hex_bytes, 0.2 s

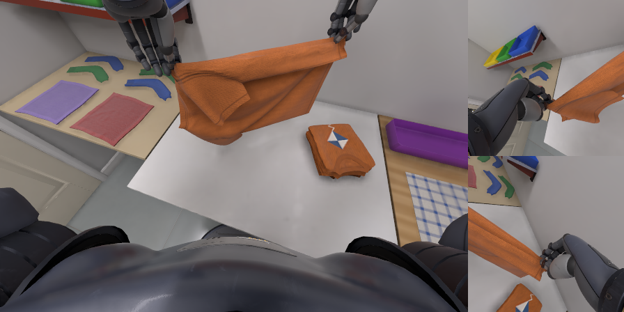R 242 170 414, 0 100 0, -33 0 94, 0, tips 19 49 121, 23 60 126, 4 54 125, -12 49 122, -28 51 109. L -115 170 291, 0 100 1, 33 0 -95, 0, tips 13 -59 116, 25 -55 125, 3 -53 124, -12 -50 122, -28 -52 110. Camera 544, 0 86 51, 100 0 0

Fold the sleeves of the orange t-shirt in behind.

7C58557FE7FC7FE79FFFF80080080080080080080080080080080080080080080083F8478038037FE78DFFF800800800800800800800800800800800800800800800
